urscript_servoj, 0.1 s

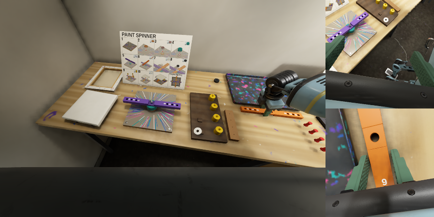R joints 96 61 -88 75 -113 84 116, 516 -555 15, -5 -33 -94, -99 15 0, 37. L joints 54 80 24 131 -44 82 -5, 284 267 426, 31 -75 -58, -92 -38 1, 110. Torso joints 450. Base. Head 0 53. Camera 163 0 505, 60 0 -80, 0 -100 0
servoj([1.6698, 1.0662, -1.5415, 1.3036, -1.9637, 1.4727, 2.0241]) # right
rq_move(170) # right
servoj([0.9422, 1.3964, 0.4190, 2.2855, -0.7664, 1.4378, -0.0950]) # left
rq_move(0) # left
set_torso([0.450])
set_base([0.000, 0.000, 0.0000])
set_head([0.0002, 0.9237])

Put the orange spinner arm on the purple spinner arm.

servoj([1.6691, 1.0676, -1.5387, 1.3003, -1.9574, 1.4707, 2.0186]) # right
rq_move(255) # right
set_base([0.000, 0.000, 0.0002])
